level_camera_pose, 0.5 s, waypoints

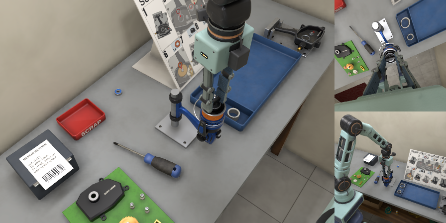R 97 547 474, 0 100 0, 77 0 63, 31. Base. Camera 746, -1 78 62, 100 2 0
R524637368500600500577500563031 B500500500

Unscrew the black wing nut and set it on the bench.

R524637368499600500481500598001
